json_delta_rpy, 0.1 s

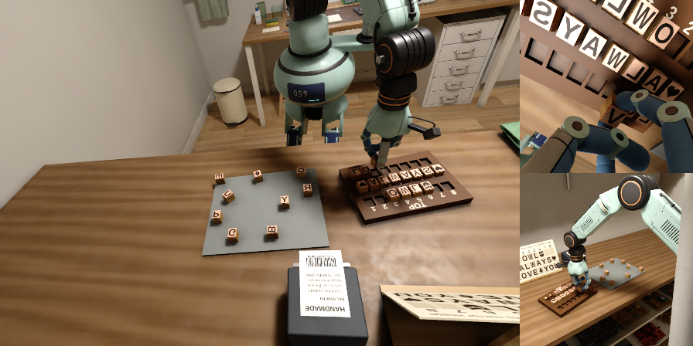R 482 276 889, -2 -2 -100, 46 -89 1, 30, tips 0 28 103, 17 10 146, -18 10 147. Camera 1024 230 1356, -64 -35 -68, -32 93 -17

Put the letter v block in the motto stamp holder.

{"arm": {"position": {"x": 0.2, "y": -0.3, "z": -5.1}, "grip": 0.10}}
